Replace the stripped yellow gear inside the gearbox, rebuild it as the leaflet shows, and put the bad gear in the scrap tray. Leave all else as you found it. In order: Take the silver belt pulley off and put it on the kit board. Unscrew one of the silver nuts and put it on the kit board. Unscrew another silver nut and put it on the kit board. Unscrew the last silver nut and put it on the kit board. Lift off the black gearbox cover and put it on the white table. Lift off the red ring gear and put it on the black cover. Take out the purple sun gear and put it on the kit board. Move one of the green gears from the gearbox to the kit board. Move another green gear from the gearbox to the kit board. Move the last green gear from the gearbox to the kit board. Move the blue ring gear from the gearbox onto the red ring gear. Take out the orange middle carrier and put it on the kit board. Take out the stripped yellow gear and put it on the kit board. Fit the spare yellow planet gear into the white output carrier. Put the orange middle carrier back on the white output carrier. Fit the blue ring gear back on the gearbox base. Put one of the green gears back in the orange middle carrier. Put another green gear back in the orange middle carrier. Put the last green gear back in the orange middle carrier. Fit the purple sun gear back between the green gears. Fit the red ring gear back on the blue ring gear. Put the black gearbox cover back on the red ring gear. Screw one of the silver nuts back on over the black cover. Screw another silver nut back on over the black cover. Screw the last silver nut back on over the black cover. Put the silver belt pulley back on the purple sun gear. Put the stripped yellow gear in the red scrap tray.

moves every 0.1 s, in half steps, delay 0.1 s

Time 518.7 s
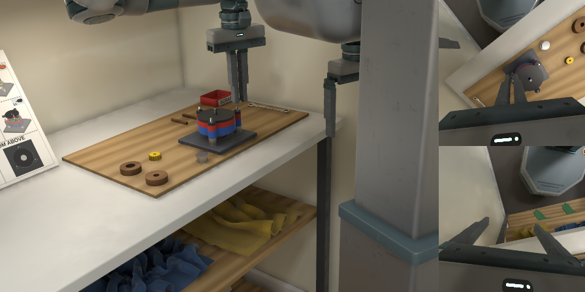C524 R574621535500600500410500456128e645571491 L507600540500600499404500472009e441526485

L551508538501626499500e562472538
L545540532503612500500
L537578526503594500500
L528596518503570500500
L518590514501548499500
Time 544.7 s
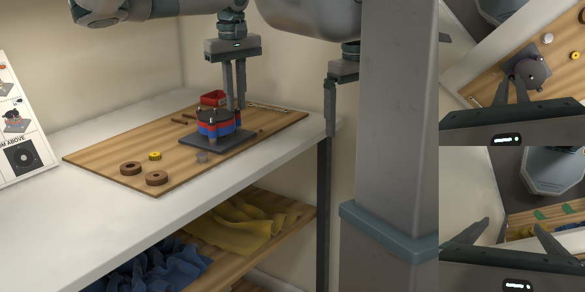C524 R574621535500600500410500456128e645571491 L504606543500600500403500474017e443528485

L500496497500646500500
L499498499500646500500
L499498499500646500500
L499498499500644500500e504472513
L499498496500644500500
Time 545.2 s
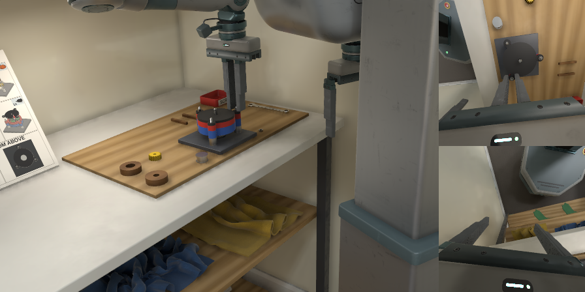C524 R574621535500600500410500456128e645571491 L504606543500600500431500572017e442521487

L500496497500644500500
L500498497500646500500
L499498499500646500500e507478510
L499498499500646500500
L500498497500646500500
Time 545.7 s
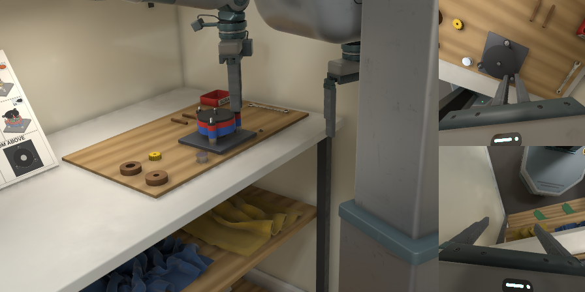C524 R574621535500600500410500456128e645571492 L504606543500600500529501596017e442516489

L500496497501646499500e501478507
L499498496500644500500
L499498499500644500500
L499498499500644500500
L500498497500624500500e505486506
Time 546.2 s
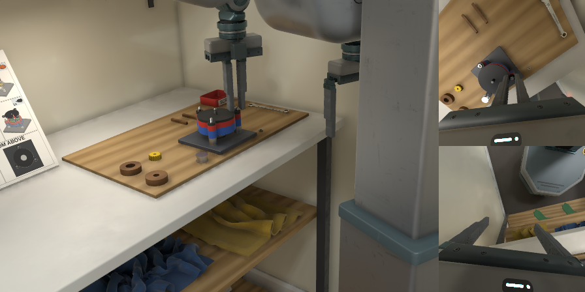C524 R574621535500600500410500456128e645571491 L504606543499600500598501522017e443511491

L500498497500580500500
hold
hold
hold
hold
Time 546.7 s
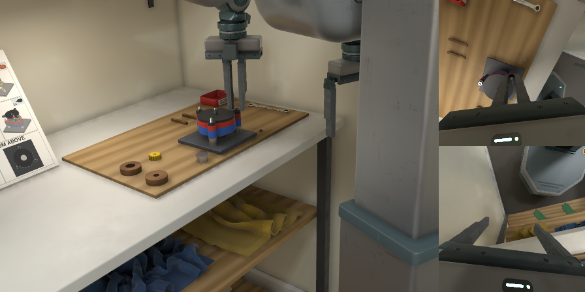C524 R574621535500600500410500456128e645571491 L504606543499600500597501476017e443509491

L497496497501452499489
L497496497501404499500
L499498496500366500500e497516494
L499498496500354500500
L499498499500352500500
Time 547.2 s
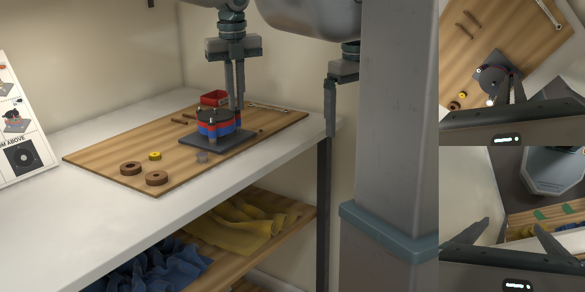C524 R574621535500600500410500456128e645571491 L504606543500600500596500528010e442511491

L499498499500350500504
L497498497500352500500e502518496
L497498497500350500500
L497498497500352500500
L497498497500352500500
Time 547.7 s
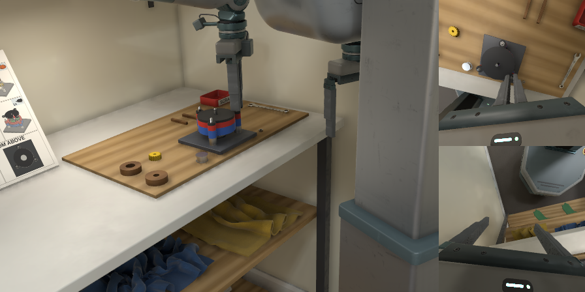C524 R574621535500600500410500456128e645571491 L504606543500600500520500598009e442515489

L497498497500352500500e506526495
L497498497499350501500
L499498496499350501500
L499498496500350500500e503526492
L499498496500352500500
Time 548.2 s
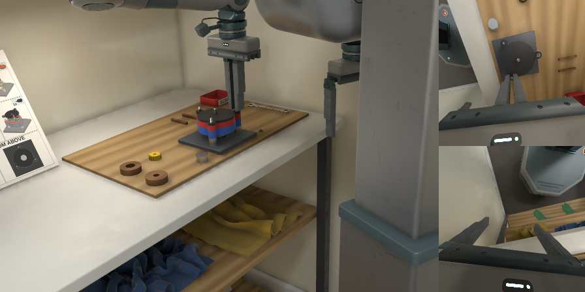C524 R574621535500600500410500456128e645571491 L504606543500600500422500563009e442520487

L499498496500352500500
L499498496499352499500
L499498496500352500500e506532489
L499498496500352500500
L499498496500352500500
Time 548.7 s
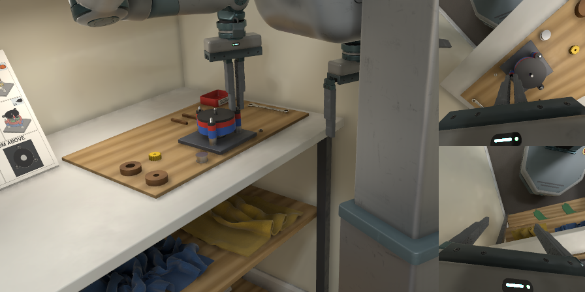C524 R574621535500600500410500456128e645571491 L504606543500600500408500461009e443527485

L499498496500350500500e509536486
L499498496501350499500
L500498497500352500500
L500496497500360500490e515536486
L500494497500400500500
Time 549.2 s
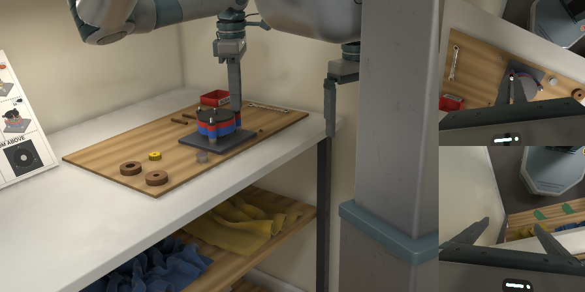C524 R574621535500600500410500456128e645571491 L504606543500600500491500400009e444534482

L500492497501446499500
L500490497
hold
hold
L500490497500500500500
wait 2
L500494497
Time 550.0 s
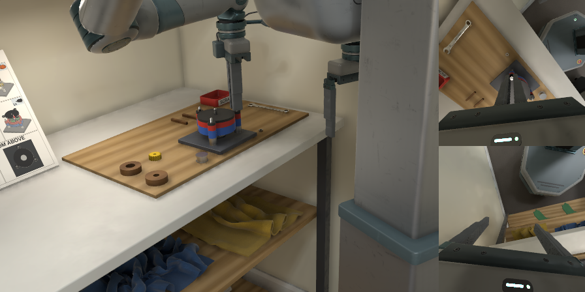C524 R574621535500600500410500456128e645571491 L504605543500600500525500403009e445538481

L500498497
hold
L500498497500500500514
L500498497500500500508
hold
hold
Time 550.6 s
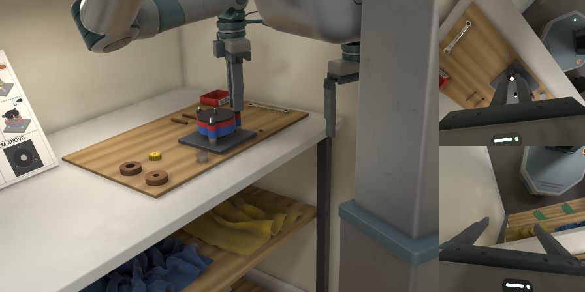C524 R574621535500600500410500456128e645571491 L504605543500600500525500403017e446538481

L497500497500508500500
L497498497500544500500
L497498497500588500500
L500498497500622500500e489462515
L500498497500636500500
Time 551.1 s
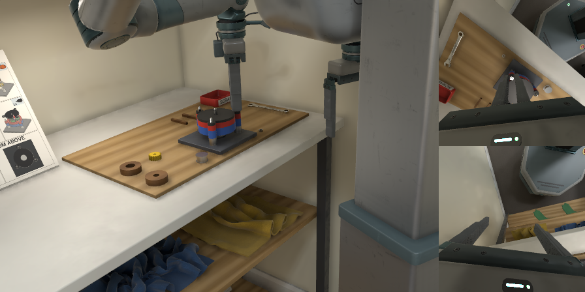C524 R574621535500600500410500456128e645571492 L504605543500600500495500400017e445536481

L500498497500638500500
L497498497500638500500
L499498499500638500500e494464514
L499498496499640499500
L500496497499640499500
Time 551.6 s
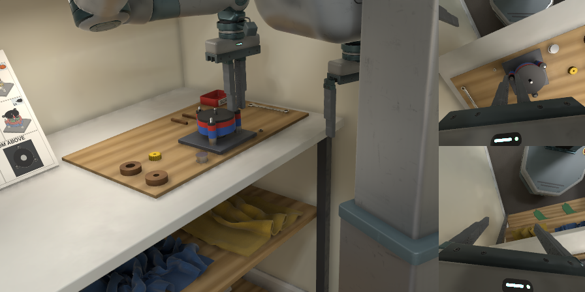C524 R574621535500600500410500456128e645571491 L504606543500600500413500451017e443529484

L500498497499640499500
L499496499500638500500e498466513
L497498497500638500500
L499496499500638500500
L500498497500640500500
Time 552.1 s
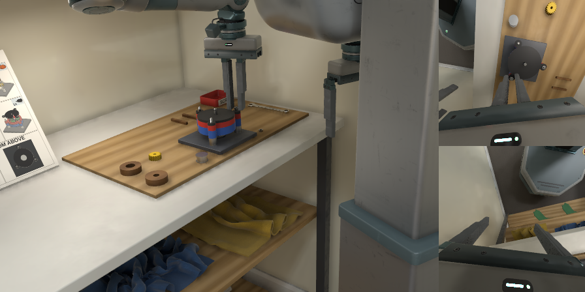C524 R574621535500600500410500456128e645571491 L504605543500600499412500548017e442522487

L500498497501640499500e501474510
L500498497501632499500
L500498497500594500500
L499496499500550500500
hold
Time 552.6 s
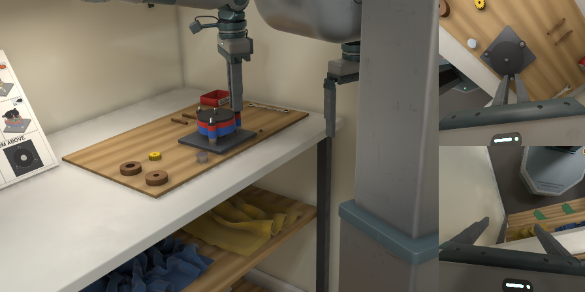C524 R574621535500600500410500456128e645571491 L504606543500600500482500598017e442517489

hold
hold
L499498496500452500489
L499498496500402500500
L500498497500364500500e502524493
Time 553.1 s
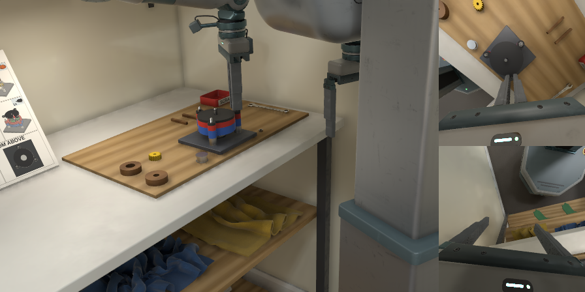C524 R574621535500600500410500456128e645571491 L504605543500600499474501596009e442517489

L500498497500352500500
L500498497500350500500
L499500496500350500504
L499500499500350500500e505530490
L499500499500350500500
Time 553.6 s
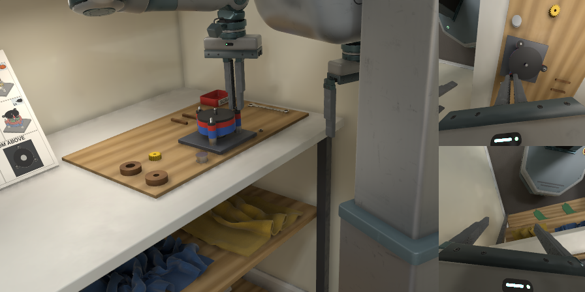C524 R574621535500600500410500456128e645571492 L504605543500600499403500523009e442523487

L499498499500350500500
L500498497500352500500
L499498496500352500500e508534488
L497498497500358500490
L499496499501398501500
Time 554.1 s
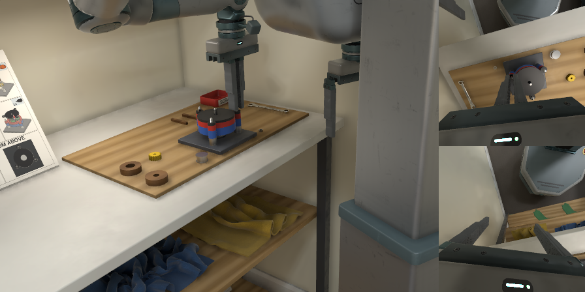C524 R574621535500600500410500456128e645571492 L504605543501600500434500425009e443530484

L499494499
L499492499501482501500
hold
hold
hold
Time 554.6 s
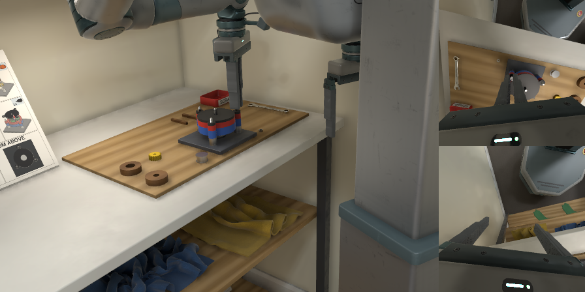C524 R574621535500600500410500456128e645571491 L504605543500600500464500407009e444532483

hold
L500478497500506500500
L503460500500516500500
L508460509500554500500
L513478518499594499500e516460526
L519494523499624499500e524460529
L520500528500634500500e530462530
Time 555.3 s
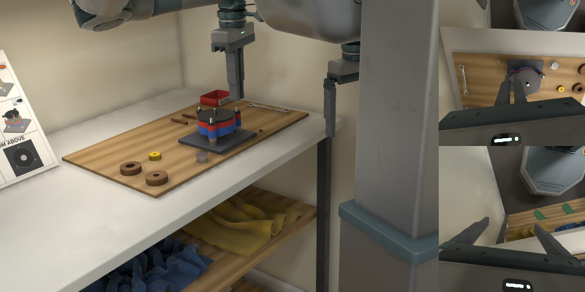C524 R574621535500600500410500456128e645571491 L505600545500600500441500419009e444528485

L521506526501638499500e533472527
L520518528501638499500e539482524
L520548525501634499500e546490523
L517580525500628500500e556508517
L516588521501610501500e556520511
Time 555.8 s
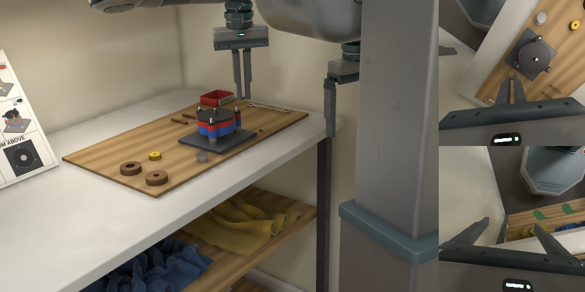C524 R574621535500600500410500456128e645571491 L509603551501600499400501504009e451522491

L512576516503586500500e549526506
L507566510503554500500
L503564503503528500500
L500552497
L500528497
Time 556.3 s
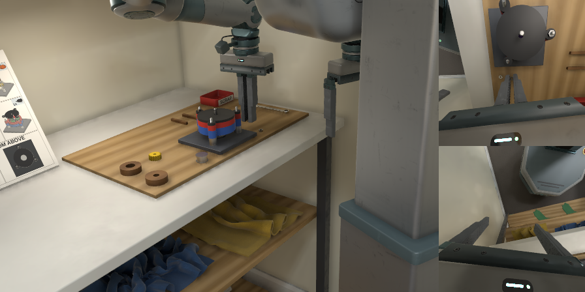C524 R574621535500600500410500456128e645571491 L512620554500600499419501559009e461527492

hold
hold
hold
L500498497500500500514
L500498497500500500509
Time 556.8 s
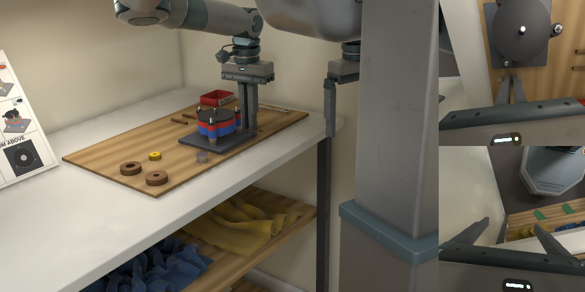C524 R574621535500600500410500456128e645571491 L512623554500600500420500560011e462529491

hold
hold
L497486497
L497458497
L496424498500506500500
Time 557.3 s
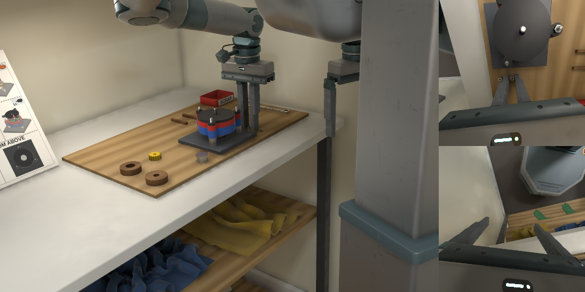C524 R574621535500600500410500456128e645571491 L512623554499600500420500560018e462529491

L490396495499522499500e463442513
L480392493499548499500e456434511
L466416490500578500500e450440505
L458448487500604500500e455456498
L451474485500620500500e456468494
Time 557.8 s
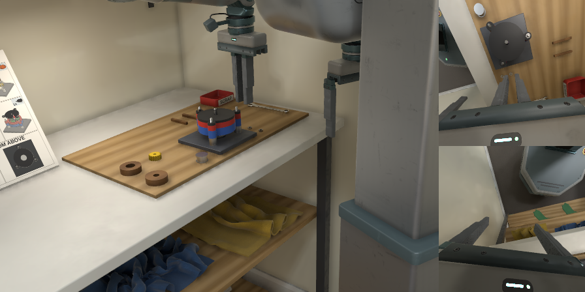C524 R574621535500600500410500456128e645571491 L508604554500600500441500581018e453518493

L448484485499628499500
L447488486500630500500
L447490486500630500500
L447492486500630500500
L447492486500630500500e465482489
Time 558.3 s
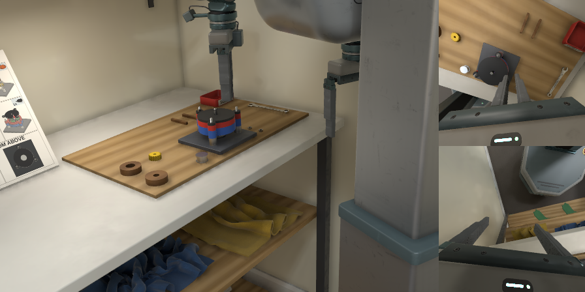C524 R574621535500600500410500456128e645571491 L498601551500600500530500596018e443512491

L448492485500630500500e464478487
L447492486500630500500e464476487
L448494485500630500500
L448498488500626500500
L454508488500616500500
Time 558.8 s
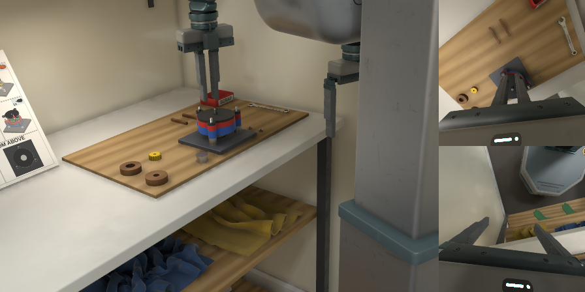C524 R574621535500600500410500456128e645571491 L487600549500600500595500532018e435508487

L462514488500594500500
L478512491500558500500
hold
hold
hold
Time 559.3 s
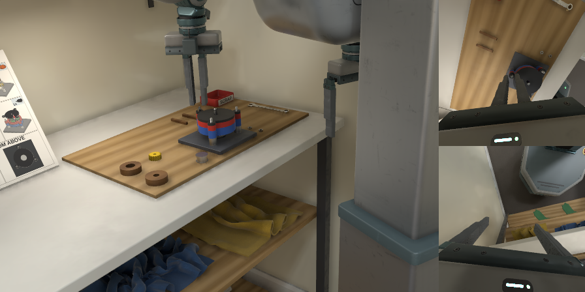C524 R574621535500600500410500456128e645571492 L481602548500600500598500481018e430508484

hold
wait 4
L499512499
L499526501e511510503
L497526500e513514505
hold
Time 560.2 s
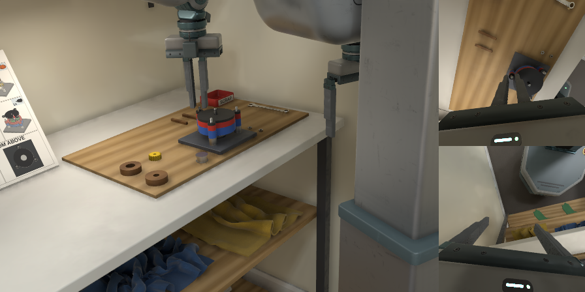C524 R574621535500600500410500456128e645571492 L481605548500600500598500481018e431509485

L499502499
hold
L500498497500500500488
hold
hold
hold
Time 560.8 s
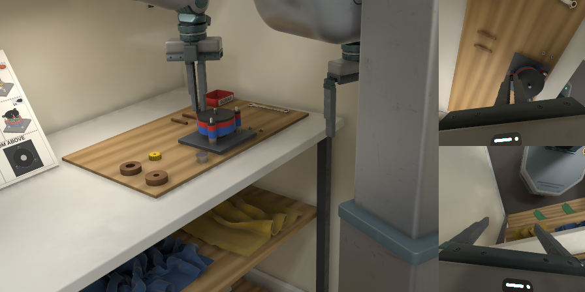C524 R574621535500600500410500456128e645571492 L481606548500600500598500481009e431510485

hold
hold
L497498497500454500500
L497498497501406501500
L497498497501366501500e502514496
L497498497501356501500
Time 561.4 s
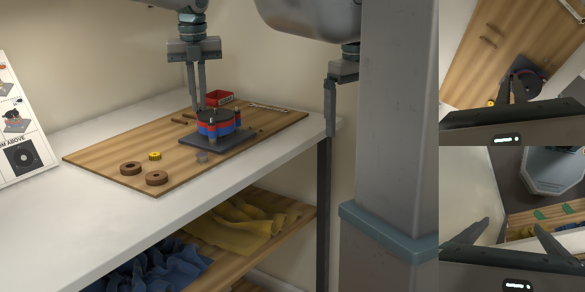C524 R574621535500600500410500456128e645571492 L481606548500600500599500512009e431511485

L499498499500354500500e503512497
L499498499500354500500
L499498499500354500500
L499498499500354500504e503516497
L499498499500354500500
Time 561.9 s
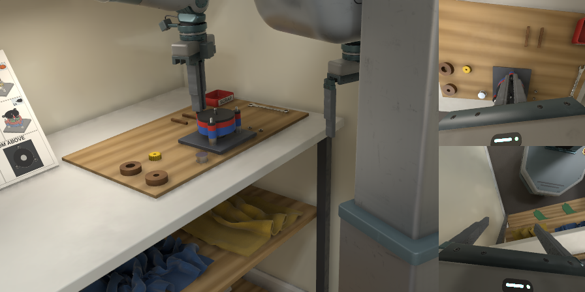C524 R574621535500600500410500456128e645571491 L481606548500600499538501592009e431513484

L499498499501354501500
L499498499501354501500
L499498499501352501500e504518496
L499498499500352500500
L499498499500354500500
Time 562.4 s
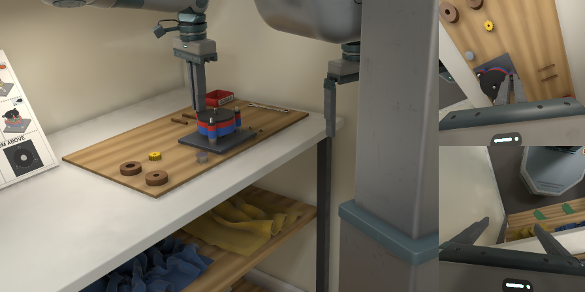C524 R574621535500600500410500456128e645571491 L481606548500600500437500578009e431517482

L499498499500354500500e503520494
L499498499500354500500
L499498499500354500500
L499498499501354501500e505524493
L499498499501354501500
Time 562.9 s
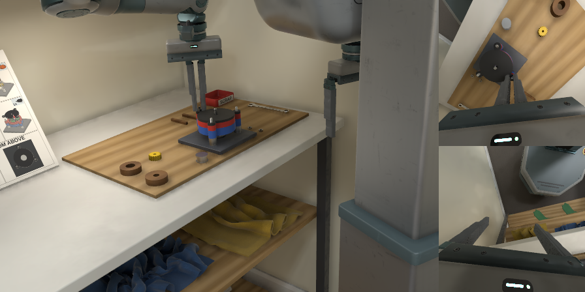C524 R574621535500600500410500456128e645571491 L481606548500600499401500483009e431522481

L499498499501352501500
L499498499501352499500e506526492
L499498499501352499500
L499498499501354499500
L499498499501354501500e512530492
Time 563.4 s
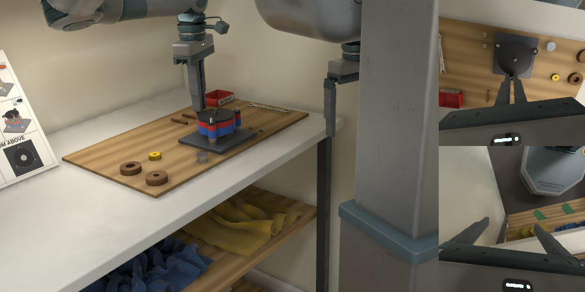C524 R574621535500600500410500456128e645571491 L481606548501600500468500405009e432527479

L499498499501360501500
L499498499500432500500
L499498499500526500514
L499498499500604500508e495476510
L500498497500638500500
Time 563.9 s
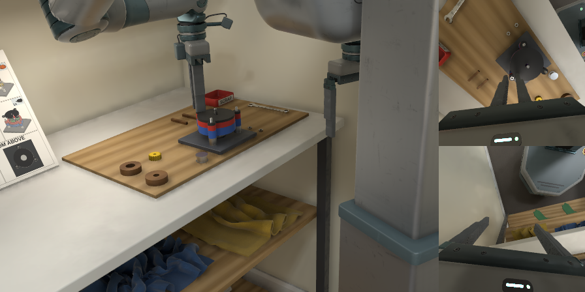C524 R574621535500600500410500456128e645571491 L481606548500600500518500402023e433532477

L500498497500646500500e492464512
L500498497500646500500
L500496497500646500500
L499498496500646500500e497472511
L500498497500646500500
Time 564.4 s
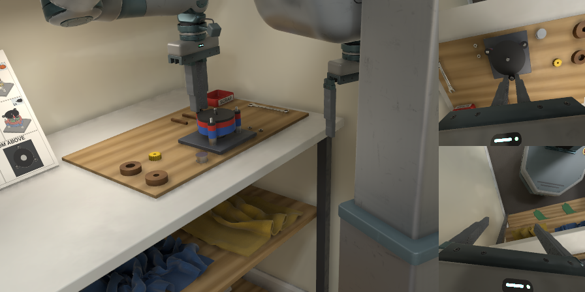C524 R574621535500600500410500456128e645571491 L481606548500600500424500435017e432525479

L499498496499646499500
L500496497499644499500
L500498497500644500500e501476510
L499498499500644500500
L499498499500646500500
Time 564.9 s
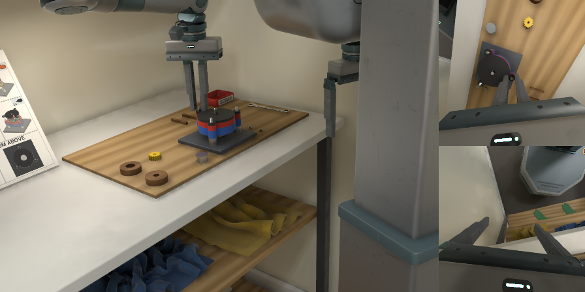C524 R574621535500600500410500456128e645571491 L481606548500600500406500535017e431520481

L500498497500646500500
L500498497500646500500e502480509
L499496499501646499500
L497496497500646500500
L499498496500644500500
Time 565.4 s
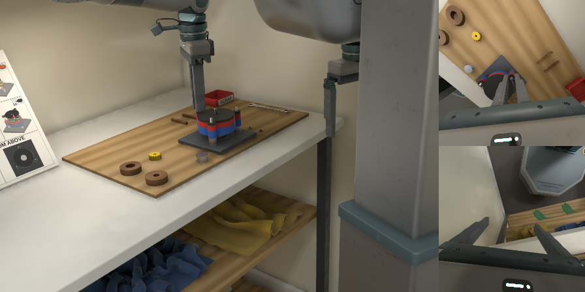C524 R574621535500600500410500456128e645571491 L481606548500600500485500599017e431515483

L500498497500644500500e504482507
L500498497500644500500
L499498499500646500500
L499498499500646500500
L499498499501646499500e503488506
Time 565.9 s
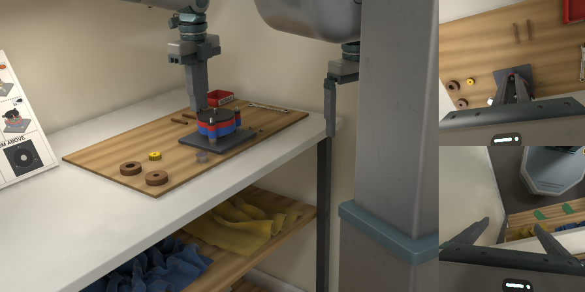C524 R574621535500600500410500456128e645571491 L481606548499600500579501562017e431512484

L499498499500644500500
L500498497500612500500
L500498497500566500500
hold
hold
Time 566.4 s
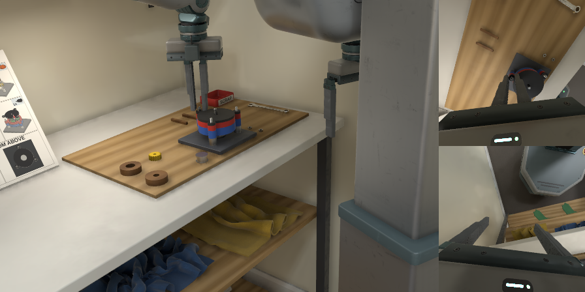C524 R574621535500600500410500456128e645571491 L481606548499600500599501486017e432510485

hold
L499498496500452500489
L499498496500406500500e501508499
L497498497500368500500
L499498496500358500500
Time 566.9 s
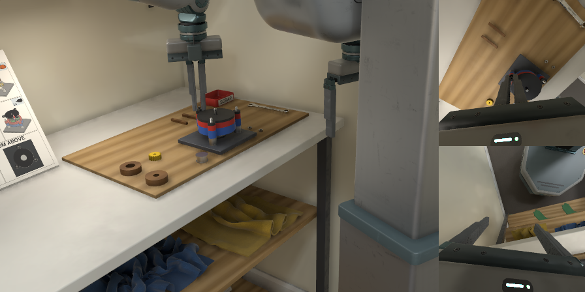C524 R574621535500600500410500456128e645571491 L481606548499600500599501515009e431510485

L499498496500354500500e503516497
L500498497500354500500
L500498497500354500500e504512499
L500498497500354500500
L500498497500354500500
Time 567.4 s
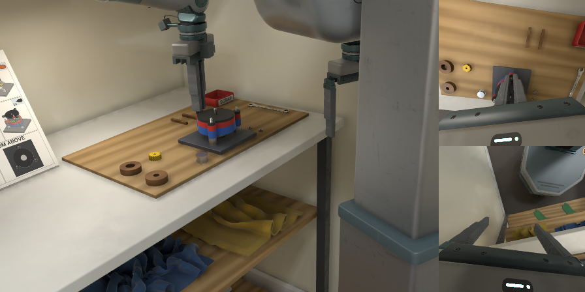C524 R574621535500600500410500456128e645571491 L481606548500600500535500594009e431513484

L500498497500354500500e503516497
L500498497500356500500
L500498497500356500500
L500498497500356500500
L499498499500354500500e503520494
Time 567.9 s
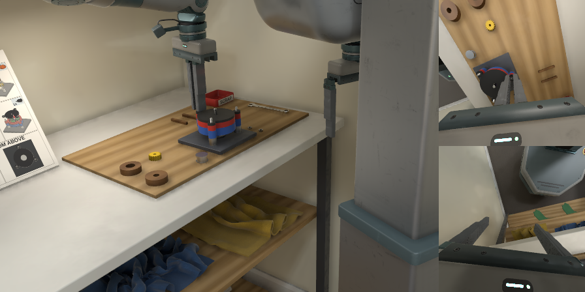C524 R574621535500600500410500456128e645571491 L481606548500600499436500577009e431517482

L499498499500354500500
L499498499500354500500
L499500499500354500500
L499500499500354500500e505524493
L499500499501354501500
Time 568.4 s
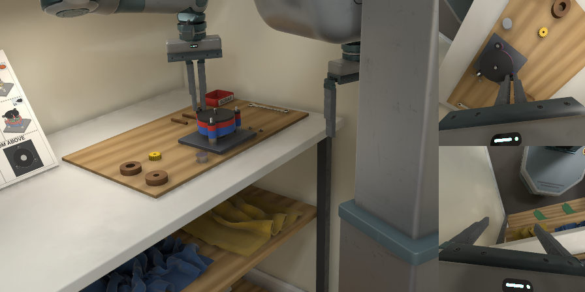C524 R574621535500600500410500456128e645571491 L481606548500600499402500481009e431521481

L499500499501356501500
L499500499501356501500e506526492
L499500499501356499500
L499500499501354499500
L499500499501352499500e510530491
